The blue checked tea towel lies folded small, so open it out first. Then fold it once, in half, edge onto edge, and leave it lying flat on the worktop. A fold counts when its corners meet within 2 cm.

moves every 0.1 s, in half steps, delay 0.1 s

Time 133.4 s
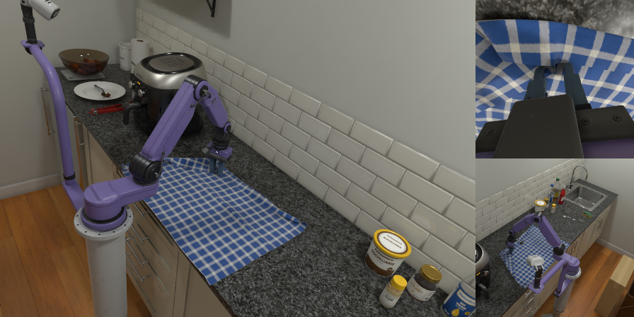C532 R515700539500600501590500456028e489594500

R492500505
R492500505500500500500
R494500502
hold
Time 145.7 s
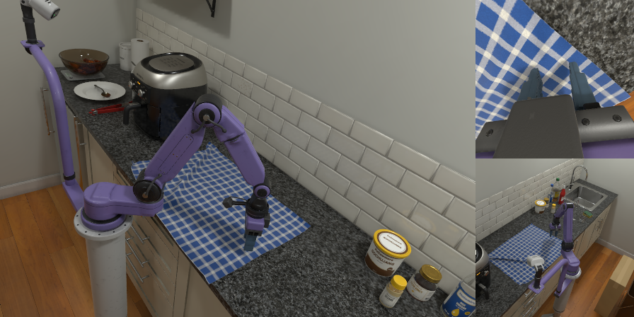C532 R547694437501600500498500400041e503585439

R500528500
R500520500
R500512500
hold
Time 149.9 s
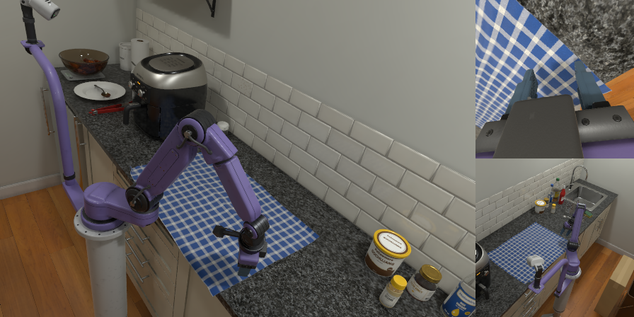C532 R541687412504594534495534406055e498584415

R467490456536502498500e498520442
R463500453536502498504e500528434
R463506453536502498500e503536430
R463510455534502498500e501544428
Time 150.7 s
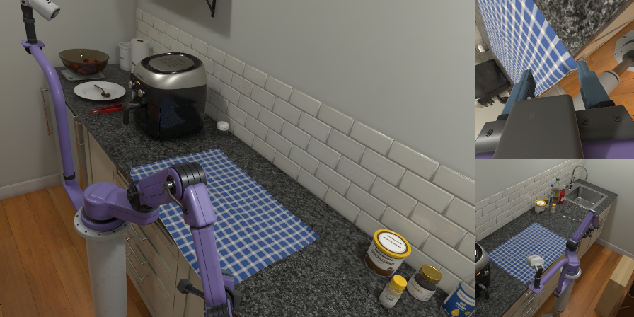C532 R526688392508563578494578438062e497600386

R481530481510500501500
R491526491
R496516496
hold
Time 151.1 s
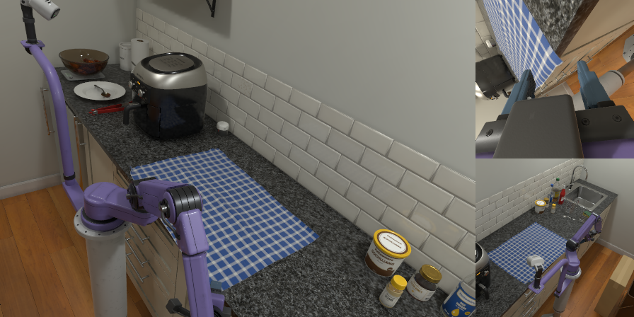C532 R522695388508557582494582443062e497608377

hold
hold
R501506508
R501510514
R501516522
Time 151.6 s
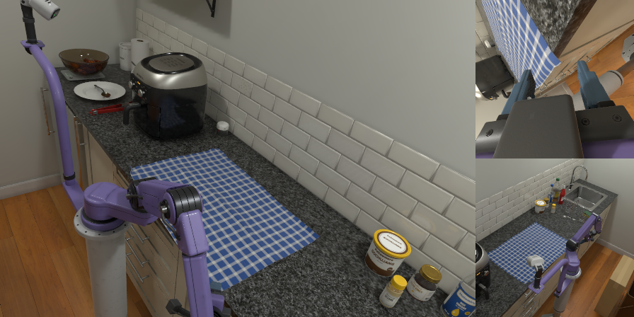C532 R522695389508557582494582443062e497609377

R500520528
R502520528
R502516524
R501512516
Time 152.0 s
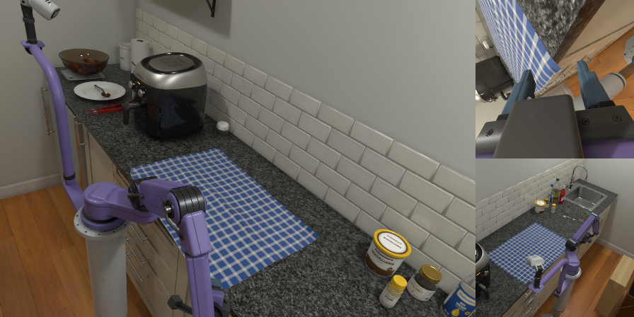C532 R522699394508557582494582443062e499610379

R501508510
hold
hold
R500500500500500500460
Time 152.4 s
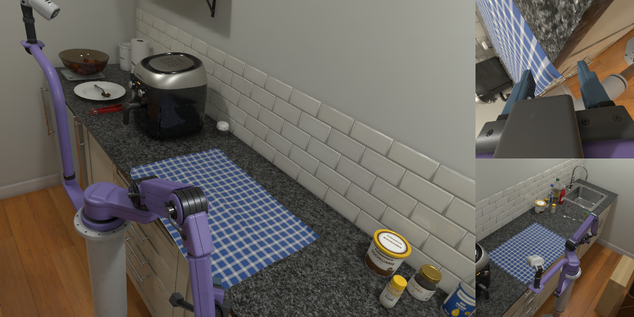C532 R523701397508557582494582443062e500610379

R500500500500500500460
R500500500500500500460
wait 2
R500500500500500500460
R500500500500500500478
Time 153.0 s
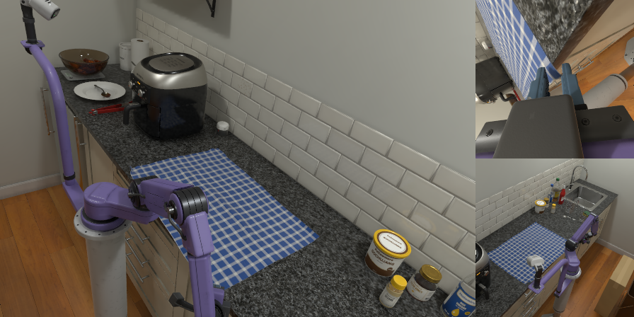C532 R523701397508557582494582443022e500610379

hold
hold
hold
hold
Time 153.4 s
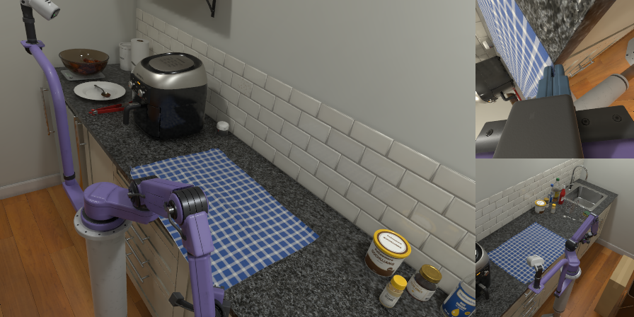C532 R523700397508556582494583444003e500610379

hold
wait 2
R500500498494504504500
R500492498490506505500
R504482500487510509500
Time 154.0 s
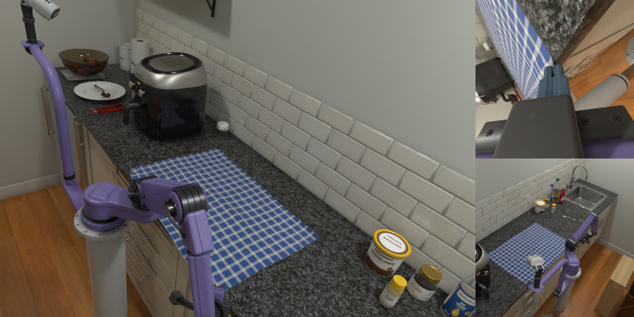C532 R523699397509559580491581442002e499608381

R506472502485516513500
R508464507483518515500
R509462509483518515500
R511464511483518515500
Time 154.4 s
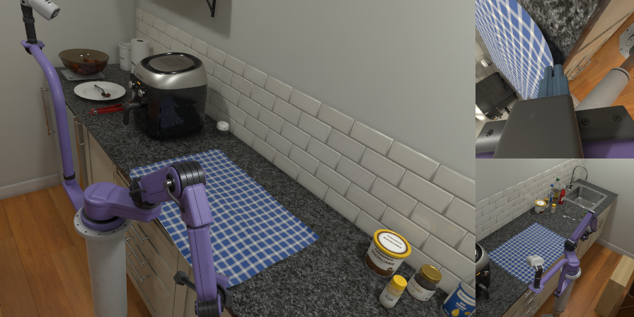C532 R524693398512568572477572435002e497600388

R511468511485516515500
R509476511489512511500
R507484509494508506500
hold
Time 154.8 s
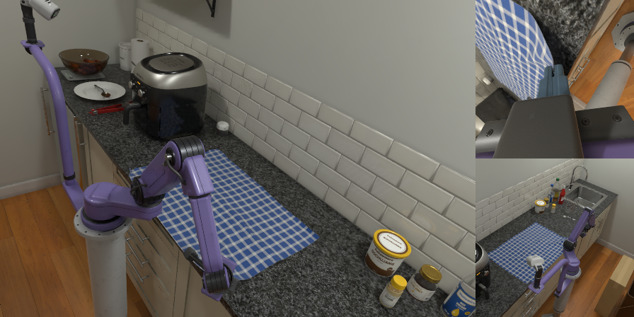C532 R526687400512576563464563431002e494592398

R502498500498500502500
hold
R500500500500500500500
hold
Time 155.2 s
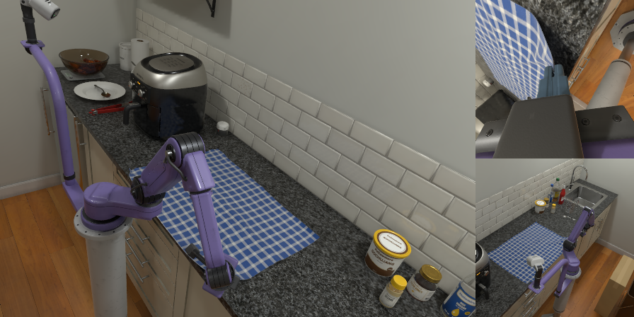C532 R527686400512577562463562430002e494591400

R502498500498502502500
R506492504496506504500
R511484513491510507500
R517476521485516513500
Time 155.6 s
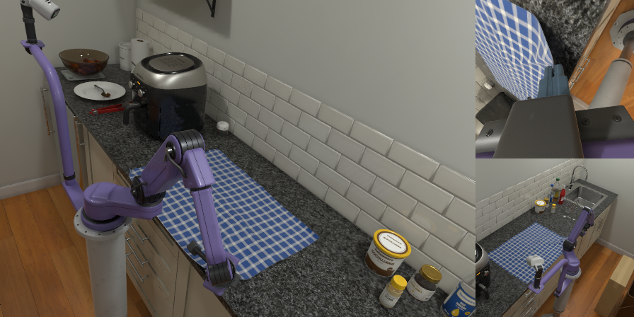C532 R527685401512579560459559431002e494590402

R522472530481518517500
R528472532479520517500
R530476534479522517500
R530480538481522519500
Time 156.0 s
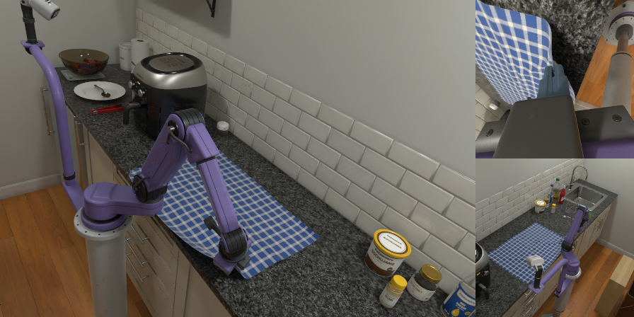C532 R533679407510588546443543430002e492584415

R531486540481522519500
R534490538479522519500
R532494538479522519500
R531500540479524519500
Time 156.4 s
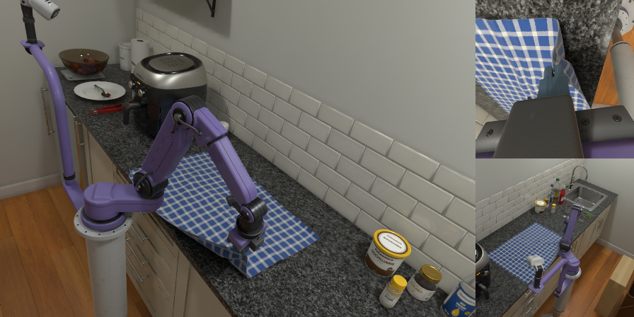C532 R540676416503595530427523435002e492582428

R529508540481524519500
R530512538481522519500
R528516534479522519500
R524522534479522517500
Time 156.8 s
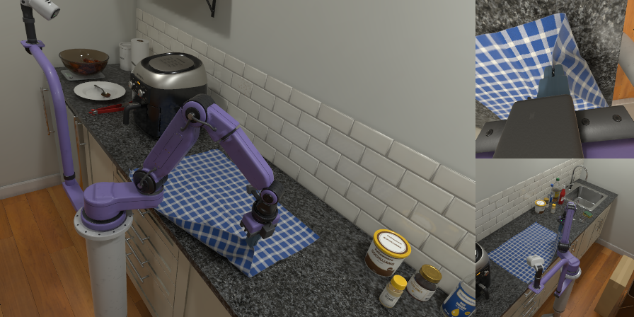C532 R546678425493599515415502447002e497584436

R522528532479522517500
R520532527479522519500
R517534523481522519500
R515538521481520517500
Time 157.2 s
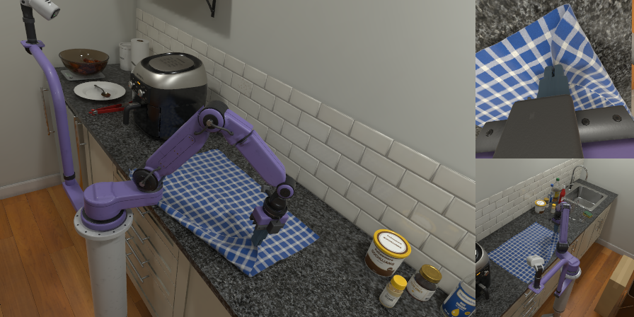C532 R551685432479598499409480465002e509591443

R511544517483518513500
R509548513489512509500
R507544509494508506500
R504532506
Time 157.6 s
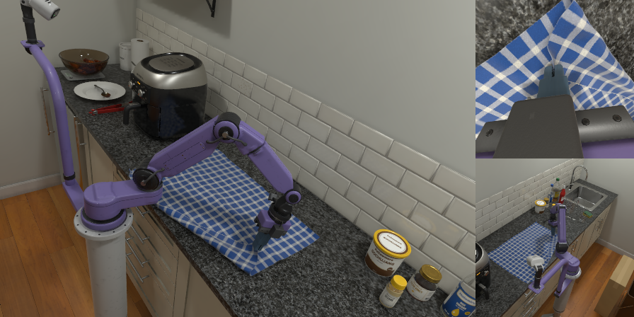C532 R553694435471595493408470476002e516597446

R502520504
R500510500
R500504500
hold
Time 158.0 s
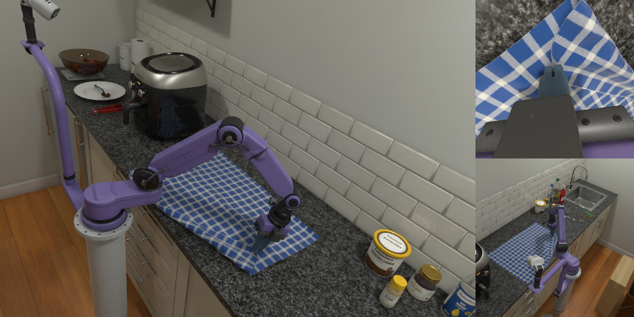C532 R554698436470595492408469477002e519600446

hold
R500500500500500500520
hold
R500502500
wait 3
R500498500
R504490500
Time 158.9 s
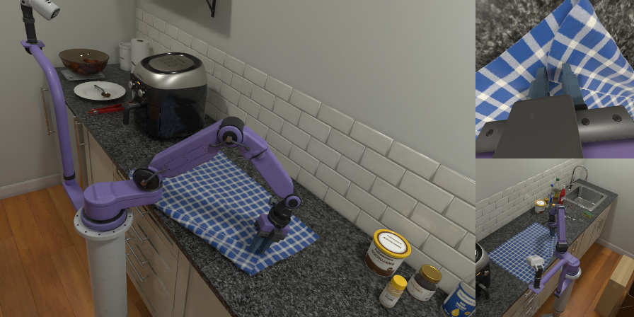C532 R554698436470595492408469477022e519600446

R508478503
R510462505502498500500
R512452507
R508466507500498498500
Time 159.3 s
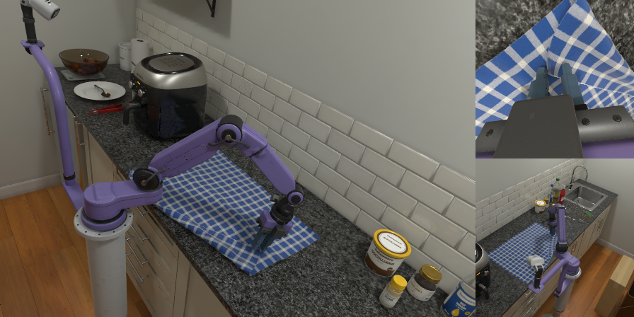C532 R555693436470595493408470476022e518599447

hold
R500498500
hold
R500498500
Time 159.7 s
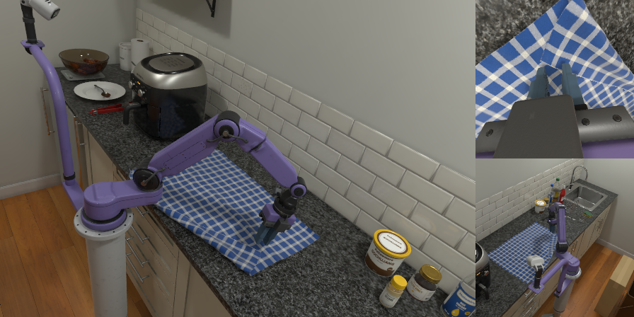C532 R556689437471596492408470476022e516597447

R495486516502492496500
R488470533507482492503
R479464545507474488500
R473466550509470485505
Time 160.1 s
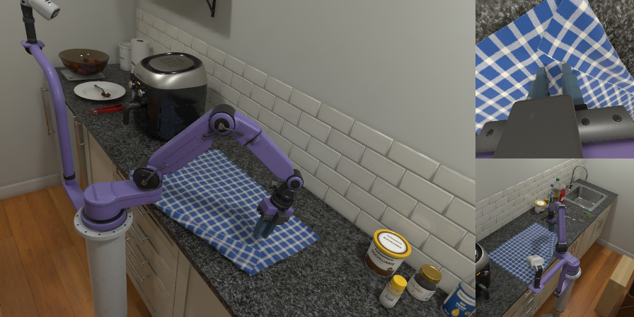C532 R554684442476597493409475466022e513594449

R470468554509468483500
R470468554509468483500
R470468554509470485500
R468468554509470485504
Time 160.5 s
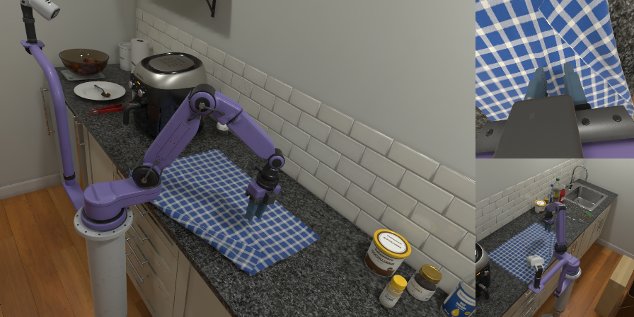C532 R547677453491599496418490444027e498584456

R468474554509468489500
R466482554507466492500
R462488554502464496500
R460494554502464498500
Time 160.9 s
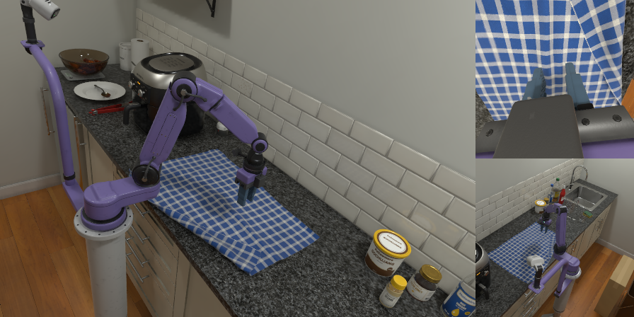C532 R540672465499600500434499425031e485579460

R460496554502464500500
R460496554500464502503
R460498554500464502500
R461496552500464500504
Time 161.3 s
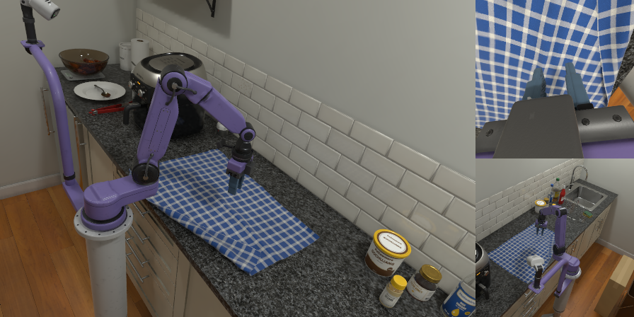C532 R530671479499600500461500408034e475577465

R460496554500464500500
R460496554500464500500
R460498554502464502500
R460496554502462500503
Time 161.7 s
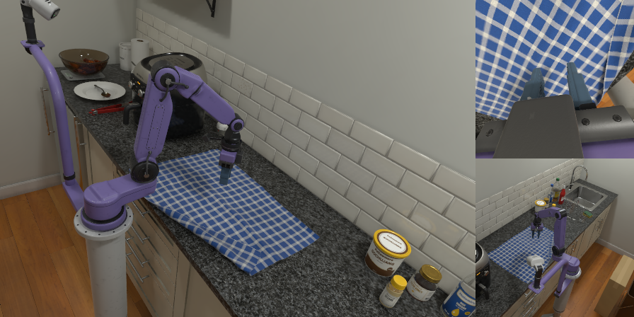C532 R521670491499600500488500401035e469576468

R459496551500462500500
R457498551500464500500
R449502547500464500500
R441504542500464500500
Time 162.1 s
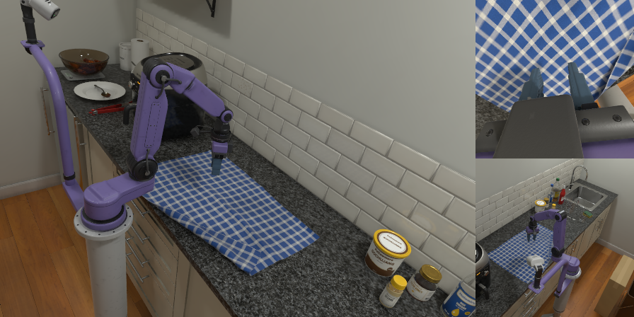C532 R512670501500600500514500401038e465576470

R433506538502464502500
R428508535502464502500
R426508535500464500500
R426508535500464500500
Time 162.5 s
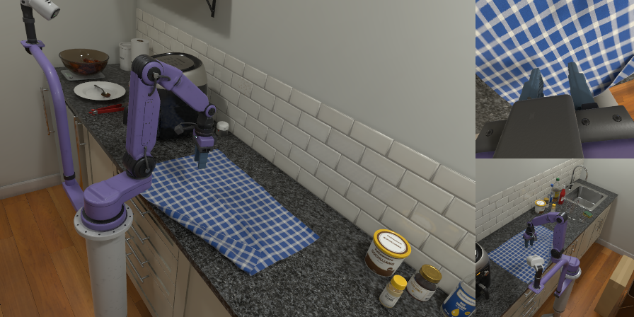C532 R497671509499600500541500409038e458576470

R428510535500464500500
R428508535502464500500
R426508533502462502500
R426508533500464502500
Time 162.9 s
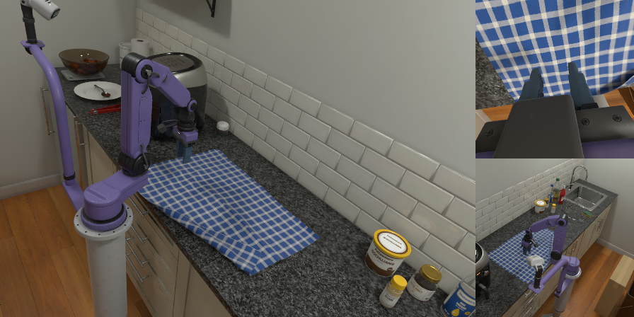C532 R480673516500600500565500424038e451575471

R426510533500464500500
R426510531500464500500
R422516523500464502500
R419522511500462502500
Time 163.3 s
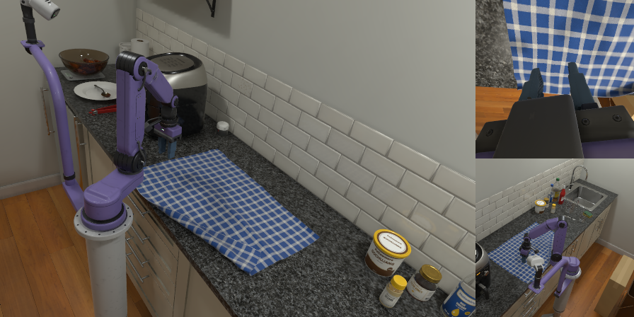C532 R463675523500600500584500445038e447575473

R416526498502464500500
R412530492502464500500
R413530488500464502500
R419530489500466502500
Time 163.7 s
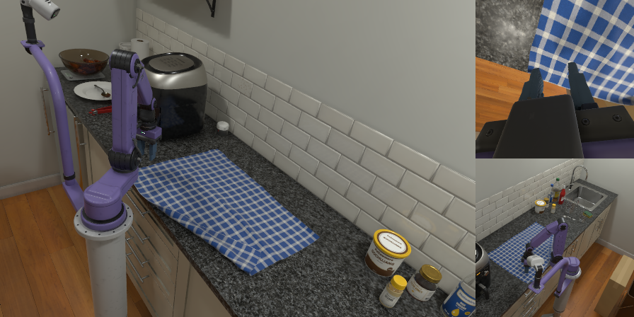C532 R444682522500600500596500471038e441575476

R438524492500474500500e489502517
R458514493500484500500e503502514
R476508496500490502500e508502507
R490504499e504500504
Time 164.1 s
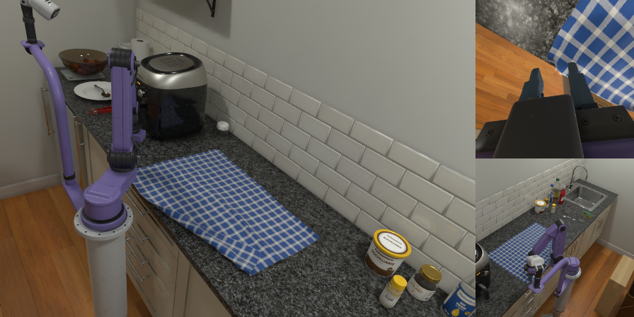C532 R432686521500600500599500488038e438576479

R498500500e502500500
hold
hold
R500502500500496500500
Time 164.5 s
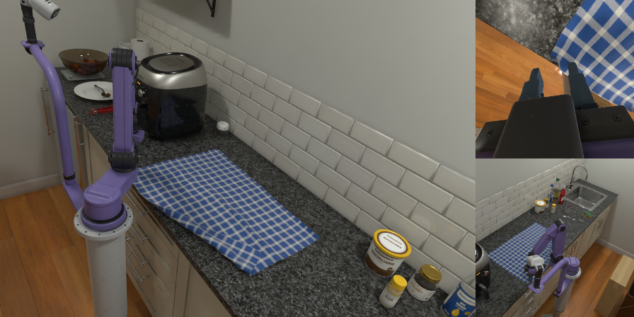C532 R431686520499600500599501489038e439576480

R500506502500488500497
R502512502500480500500
R502516502500474498500
R500518500500470498500
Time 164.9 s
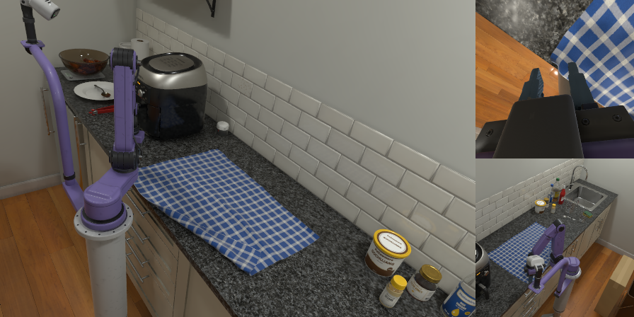C532 R431688521499600500600501500035e439576482

R500518500500468500500e509504521
R500518500500468500500
R500518502500470500497
R502522500500476500500
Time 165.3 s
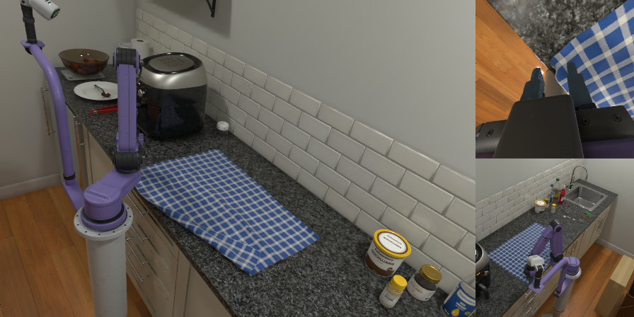C532 R431693521500600500596500527032e440577488

R502524500500482500500
R500526500500490500500
R500526500
R500520500e503510520
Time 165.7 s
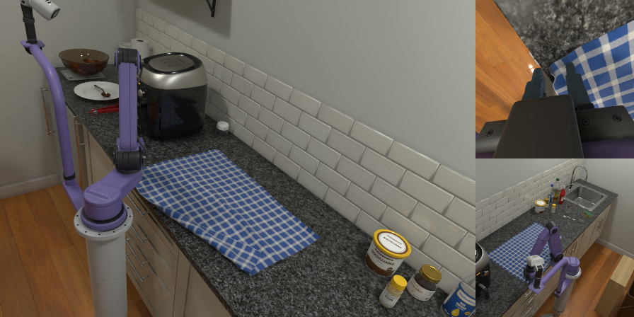C532 R432698521500600500593500535032e439579493

R500512500e505508510
hold
R500502502
R500500500500500500468
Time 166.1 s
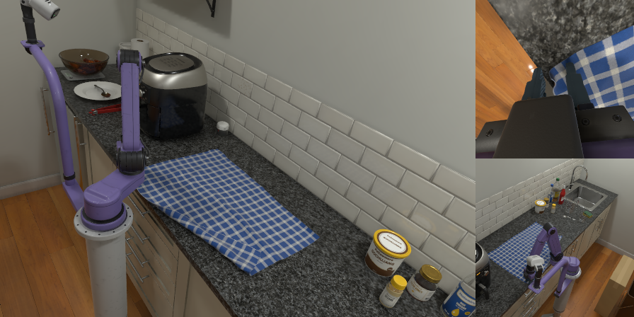C532 R432700521500600500594500535032e439581496

R500500500
hold
hold
hold
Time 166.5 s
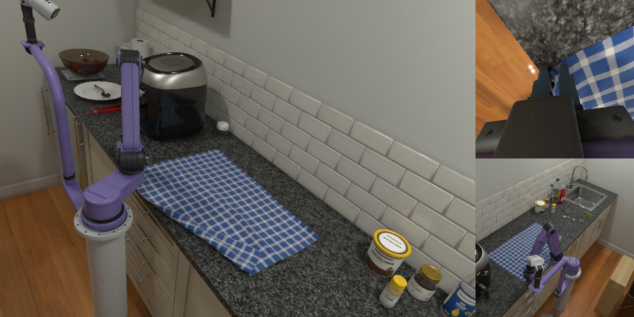C532 R432700521500600500594500535003e439581496

hold
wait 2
R504484500500496500500
R510462505502492500500e527486456
R521440513502486500500e544484435
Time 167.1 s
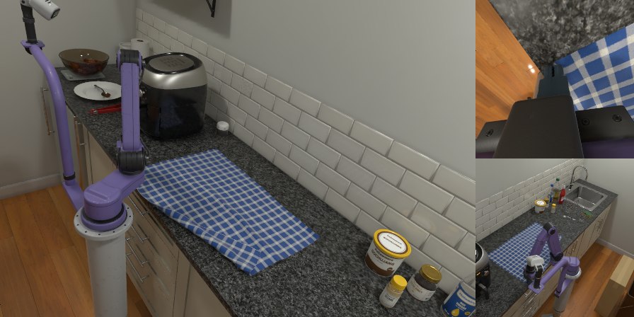C532 R432699521500600500593500536002e439580495

R531430518500484498500e545484433
R529440516500486498500
R523460514500490500500
R513482509
